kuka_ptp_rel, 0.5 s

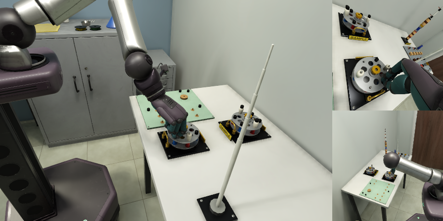R joints -3 67 -60 111 121 33 -73, 423 -355 63, 1 -1 -100, 53 -85 2, 0, tips 15 46 123, 25 52 126, 6 52 124, -10 41 57, -22 41 52. Torso joints 662. Base. Camera 151 -760 486, 42 71 -57, 87 -48 4

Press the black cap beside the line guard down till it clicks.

PTP_REL {A1 -3.36, A2 -7.23, A3 -1.44, A4 -0.92, A5 -11.49, A6 -1.28, A7 4.22}
SET_ring({ring_x 0.4, ring_y 1.7, ring_z -0.8})
SET_little({little_x -0.3, little_y 1.0, little_z -0.9})
SET_torso({t1 0.9})
